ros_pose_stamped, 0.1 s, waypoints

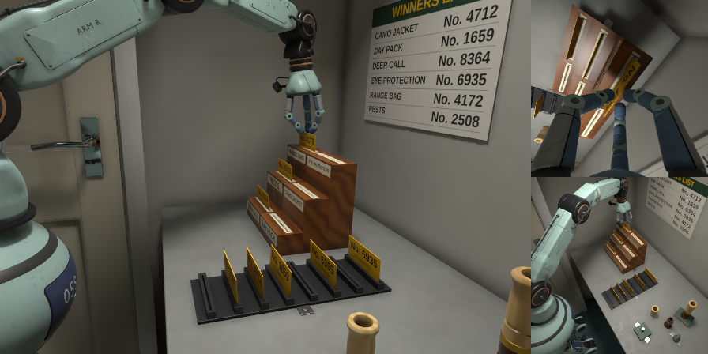R 614 283 254, 14 -2 -99, 99 1 14, 14, tips 0 -17 146, 12 8 146, -12 8 146. Base. Camera 232 -591 364, 28 93 -25, 96 -29 2
pose: {position: {x: 0.6145, y: 0.2828, z: 0.2539}, orientation: {x: 0.704, y: 0.707, z: 0.042, w: 0.060}}
gripper: {position: 0.0142}
thumb: {thumb_x: 0.0000, thumb_y: -0.0168, thumb_z: 0.1461}
index: {index_x: 0.0123, index_y: 0.0076, index_z: 0.1461}
middle: {middle_x: -0.0116, middle_y: 0.0077, middle_z: 0.1463}
base: {forward: 0.0000, left: 0.0000, turn_left: 0.000}

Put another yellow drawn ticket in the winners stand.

pose: {position: {x: 0.6053, y: 0.2705, z: 0.2690}, orientation: {x: 0.704, y: 0.707, z: 0.040, w: 0.061}}
gripper: {position: 0.0228}
thumb: {thumb_x: 0.0000, thumb_y: -0.0202, thumb_z: 0.1464}
index: {index_x: 0.0158, index_y: 0.0097, index_z: 0.1469}
middle: {middle_x: -0.0167, middle_y: 0.0103, middle_z: 0.1464}
base: {forward: 0.0003, left: -0.0003, turn_left: 0.000}
